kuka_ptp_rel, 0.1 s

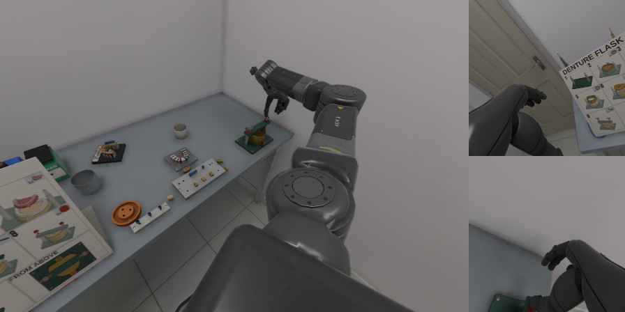R joints 78 93 -79 64 57 -84 92, 260 -814 882, 0 1 -100, -45 -89 -1, 53, tips 16 10 125, 24 77 126, 7 78 126, -10 40 66, -22 39 59. L joints 53 110 -29 137 74 -49 49, 397 362 1065, 34 0 -94, -94 0 -34, 96, tips 15 12 123, 21 -106 124, 4 -106 125, -13 -107 122, -28 -104 102. Torso joints 229. Base. Head -60 43. Camera 82 -72 1318, 30 -63 -71, -86 -50 9

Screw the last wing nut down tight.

R: PTP_REL {A1 3.57, A2 1.53, A3 -3.08, A4 2.04, A5 -0.32, A6 0.44, A7 -1.00}
R: GRIP(44.0)
R: SET_thumb({thumb_x 0.1, thumb_y 1.2, thumb_z 0.1})
L: PTP_REL {A1 0.13, A2 0.14, A3 0.26, A4 -0.05, A5 0.42, A6 -0.08, A7 -0.20}
SET_torso({t1 -1.4})
SET_base({forward 0.1, left -0.1, turn_left 0.05})
